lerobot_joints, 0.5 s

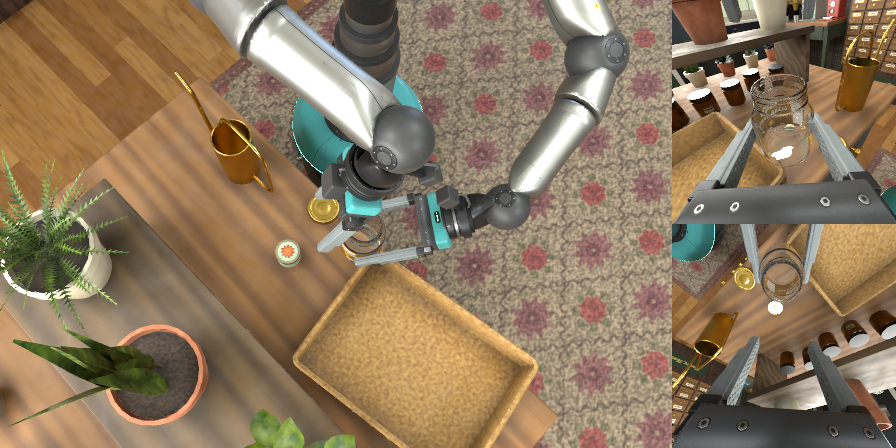R joints 113 8 -113 66 -78 96 -41, 499 -83 252, 8 -35 -93, 100 5 6, 66. L joints 59 36 -73 76 139 -45 95, 491 -29 134, 12 -94 -31, -99 -12 -1, 68. Torso joints 188. Camera 735 -73 985, -30 1 -95, 0 100 1
{"right_j1.pos": 112.9, "right_j2.pos": 8.2, "right_j3.pos": -112.9, "right_j4.pos": 65.7, "right_j5.pos": -77.7, "right_j6.pos": 96.5, "right_j7.pos": -41.3, "right_grip.pos": 83, "left_j1.pos": 58.6, "left_j2.pos": 35.9, "left_j3.pos": -73.3, "left_j4.pos": 75.7, "left_j5.pos": 139.3, "left_j6.pos": -44.5, "left_j7.pos": 95.3, "left_grip.pos": 86, "t1.pos": 188.4}

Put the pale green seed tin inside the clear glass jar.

{"right_j1.pos": 105.0, "right_j2.pos": 15.8, "right_j3.pos": -117.1, "right_j4.pos": 60.5, "right_j5.pos": -71.8, "right_j6.pos": 90.2, "right_j7.pos": -17.3, "right_grip.pos": 83, "left_j1.pos": 58.6, "left_j2.pos": 35.9, "left_j3.pos": -73.3, "left_j4.pos": 75.9, "left_j5.pos": 139.3, "left_j6.pos": -44.5, "left_j7.pos": 95.4, "left_grip.pos": 73, "t1.pos": 188.0}
